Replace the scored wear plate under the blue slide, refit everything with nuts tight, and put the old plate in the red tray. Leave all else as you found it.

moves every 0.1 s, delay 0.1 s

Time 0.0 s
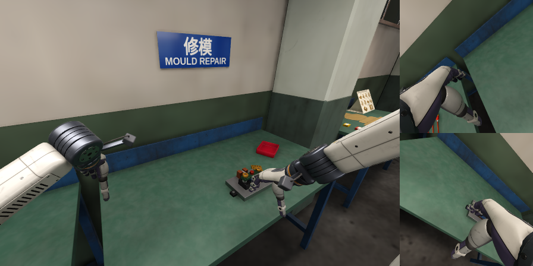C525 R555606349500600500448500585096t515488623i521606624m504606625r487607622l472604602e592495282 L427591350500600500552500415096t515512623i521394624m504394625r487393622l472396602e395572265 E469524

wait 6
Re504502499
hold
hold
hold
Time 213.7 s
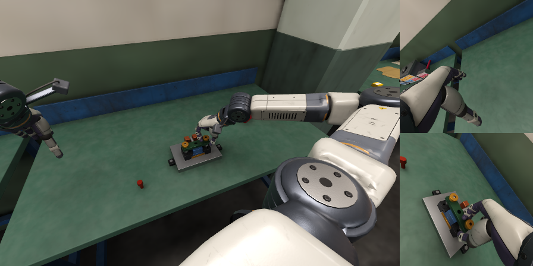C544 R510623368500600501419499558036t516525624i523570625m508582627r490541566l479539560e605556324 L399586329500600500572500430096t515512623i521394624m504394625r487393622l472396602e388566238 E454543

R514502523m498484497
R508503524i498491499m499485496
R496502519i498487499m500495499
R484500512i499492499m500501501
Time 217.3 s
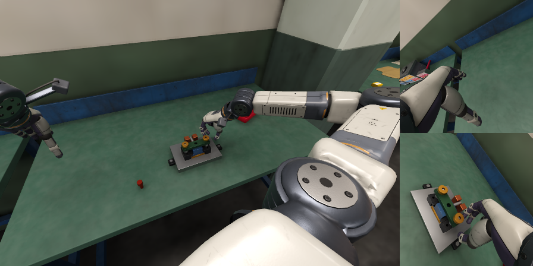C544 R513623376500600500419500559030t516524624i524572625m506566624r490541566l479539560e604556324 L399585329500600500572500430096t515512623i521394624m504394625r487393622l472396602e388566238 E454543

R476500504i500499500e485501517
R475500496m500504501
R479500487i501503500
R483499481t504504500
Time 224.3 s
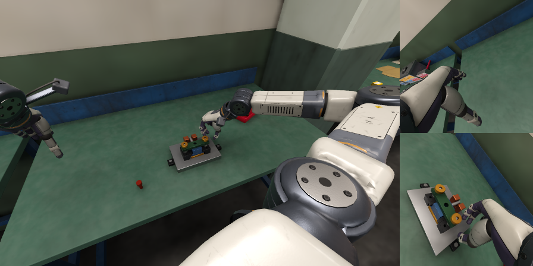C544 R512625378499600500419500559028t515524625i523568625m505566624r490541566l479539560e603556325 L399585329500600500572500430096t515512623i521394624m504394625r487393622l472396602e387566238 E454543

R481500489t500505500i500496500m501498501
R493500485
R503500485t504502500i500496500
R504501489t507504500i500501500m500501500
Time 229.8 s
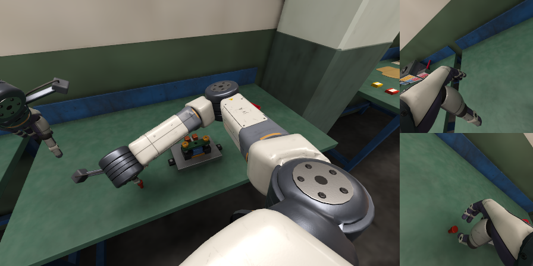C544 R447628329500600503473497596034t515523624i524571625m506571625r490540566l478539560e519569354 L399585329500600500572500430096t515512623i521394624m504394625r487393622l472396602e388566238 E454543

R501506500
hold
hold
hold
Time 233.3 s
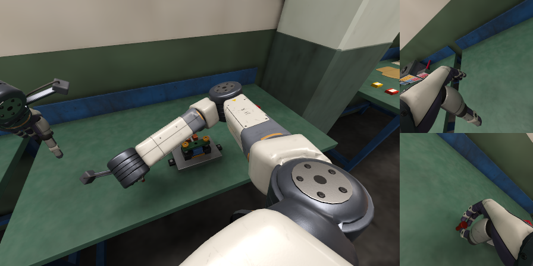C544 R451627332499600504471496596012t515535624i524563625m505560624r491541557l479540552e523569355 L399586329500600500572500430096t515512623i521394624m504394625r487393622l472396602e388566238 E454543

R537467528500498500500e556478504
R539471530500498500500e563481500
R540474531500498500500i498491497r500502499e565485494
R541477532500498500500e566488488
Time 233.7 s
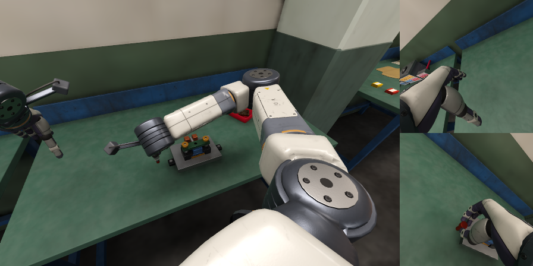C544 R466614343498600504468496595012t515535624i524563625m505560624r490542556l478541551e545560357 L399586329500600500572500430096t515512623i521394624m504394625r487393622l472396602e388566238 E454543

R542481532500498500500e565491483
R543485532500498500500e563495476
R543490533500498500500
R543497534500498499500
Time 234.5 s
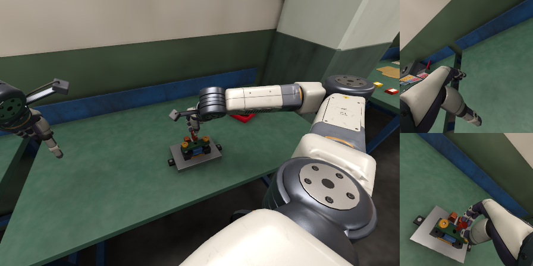C544 R497611367498600504463496593012t515535624i523563625m505559624r490543556l478541551e590557339 L399586329500600500572500430096t515512623i521394624m504394625r487393622l472396602e388566238 E454543

R501514501
R500506500
hold
hold
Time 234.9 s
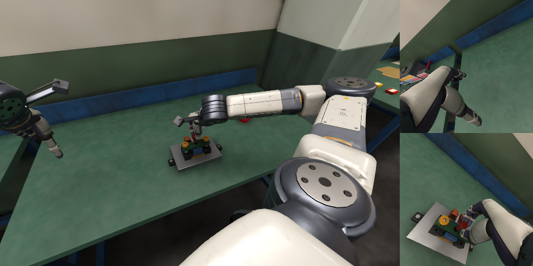C544 R498616368498600504463496593012t515535624i523563625m505559624r490543556l478541551e591557338 L399586329500600500572500430096t515512623i521394624m504394625r487393622l472396602e388566238 E454543

R500500499
R499501499
R499503499500499500500
R499504499
R500505500
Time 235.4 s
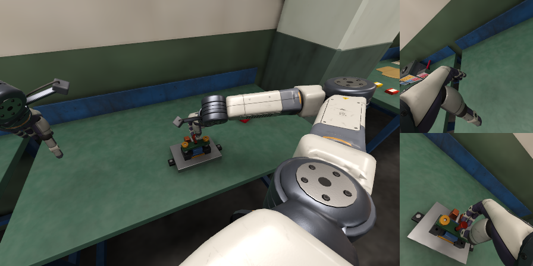C544 R498617367498600504463496593012t515535624i523563625m505559624r490543556l478541551e591558338 L399586329500600500572500430096t515512623i521394624m504394625r487393622l472396602e388566238 E454543

R500505500t500513496
R500506500
R500505500
R500505500
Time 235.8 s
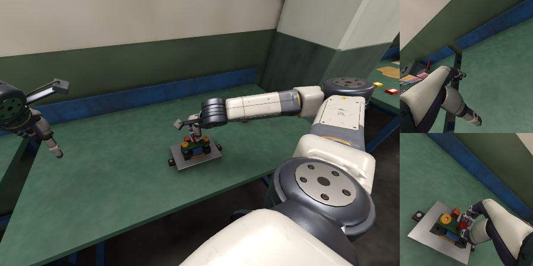C544 R498619367498600504462496592012t514535624i523563625m505559624r490543556l478541551e591558338 L399586329500600500572500430096t515512623i521394624m504394625r487393622l472396602e388566238 E454543

R500505500
R500505500
R500505500
R500505500
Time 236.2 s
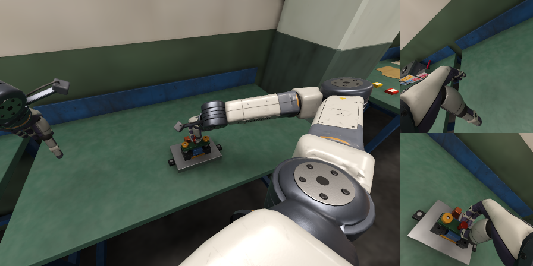C544 R498621368498600504462496592012t514534624i523562625m505559624r490543556l478541551e591558338 L399586329500600500572500430096t515512623i521394624m504394625r487393622l472396602e388566238 E454543

R500506500
R500508500
R500507500
R500504500m501496499
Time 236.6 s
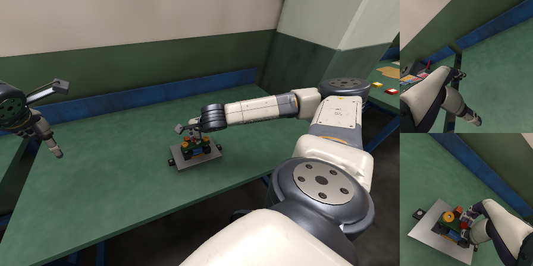C544 R498623368498600504462496592012t514534624i523562625m505559624r490543556l478541551e590558339 L399586329500600500572500430096t515512623i521394624m504394625r487393622l472396602e388566238 E454543

hold
hold
hold
hold
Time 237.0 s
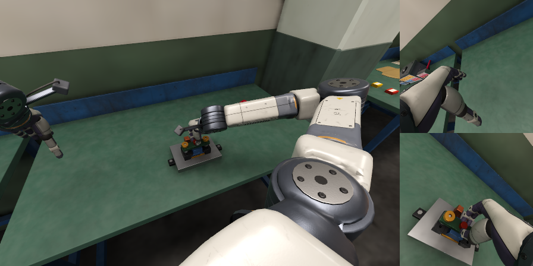C544 R498624368498600504462496593012t514534624i523562625m506560625r490543556l478541551e590558339 L399586329500600500572500430096t515512623i521394624m504394625r487393622l472396602e388566238 E454543

Rt501507498i499496499m500497499
Rt501500500i500501500m500499500
Rt500498500i500502500m500502500
R500501500t500496500i500504500m500505500
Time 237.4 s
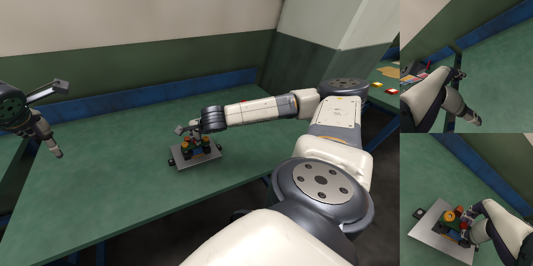C544 R498624368498600504462496592013t514534624i523563625m506560625r490543556l478541551e590558339 L399586329500600500572500430096t515512623i521394624m504394625r487393622l472396602e388566238 E454543

Rt500492500i500507500m500509500r500499502l500499502
Rt501492500i500507500m500509500r500497503l501497503
Ri500503500m500505500r500499505l500498505
Rt501498500r500499503
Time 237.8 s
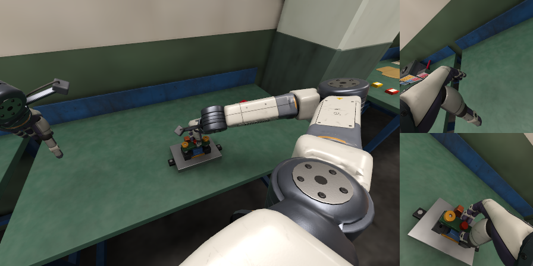C544 R498625367498600504462496592027t514527624i523569625m506568625r490542557l478540553e590558339 L399586329500600500572500430096t515512623i521394624m504394625r487393622l472396602e388566238 E454543

R500497500r500501505l500500503
R500491500r500499505
R500482500t500487500i501512500m500512500r500499505l501500502
R501474500t500486500i501514500m500513500
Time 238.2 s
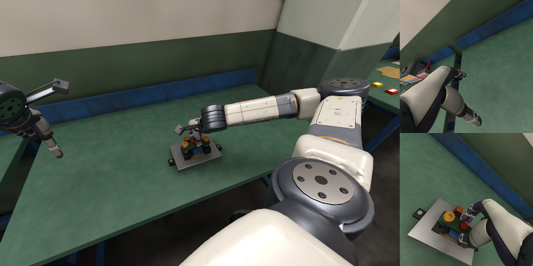C544 R498623367498600504462496592031t515524624i523570625m506570625r490541563l478539557e590558338 L399586329500600500572500430096t515512623i521394624m504394625r487393622l472396602e388566238 E454543

R505468500l501500502
R510467499m500505500
R516469499
R521475499l500500501
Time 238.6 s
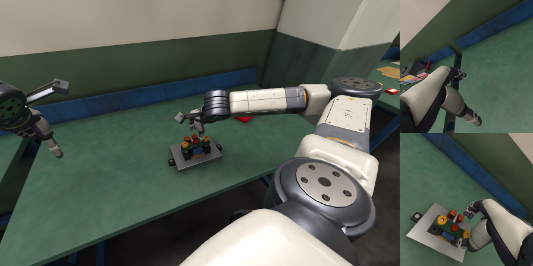C544 R500611367498600504462496593057t515511624i524583625m506583625r490540566l479539559e594557336 L399586329500600500572500430096t515512623i521394624m504394625r487393622l472396602e388566238 E454543

R522482499e518501482
R518490499e514503486
R511495500e509502490
Re503500496
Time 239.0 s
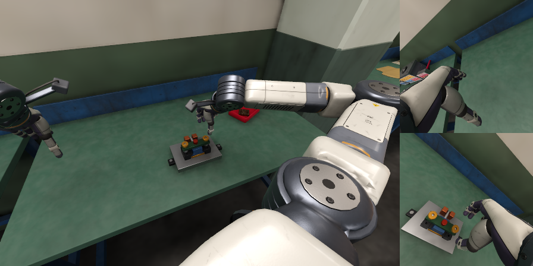C544 R507603367498600504462496593058t515510624i524584625m506583625r490540566l479539559e601556328 L399585329500600500572500430096t515512623i521394624m504394625r487393622l472396602e388566238 E454543

hold
R500501500
hold
hold
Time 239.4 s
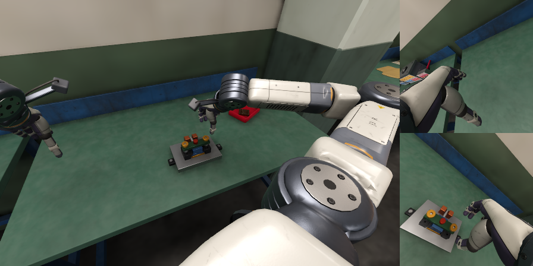C544 R509602367498600504462496593058t515510624i524584625m506583625r490540566l479539560e602556327 L399585329500600500572500430096t515512623i521394624m504394625r487393622l472396602e388565238 E454543

hold
hold
hold
hold
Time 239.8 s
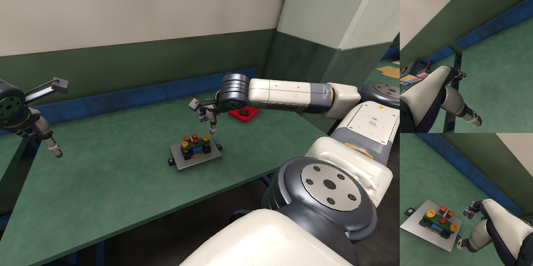C544 R509602367498600504462496593058t515510624i524584625m506583625r490540566l479539560e602556327 L399585329500600500572500430096t515512623i521394624m504394625r487393622l472396602e388565238 E454543

hold
hold
hold
hold
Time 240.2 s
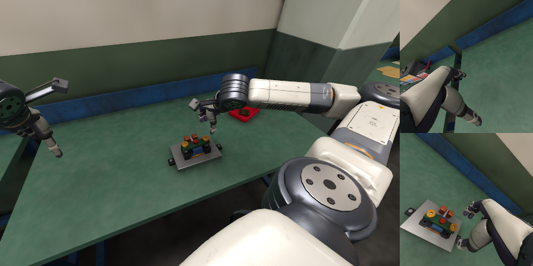C544 R509602367498600504462496593058t515510624i524584625m506583625r490540566l479539560e602556327 L399585329500600500572500430096t515512623i521394624m504394625r487393622l472396602e388565238 E454543

done
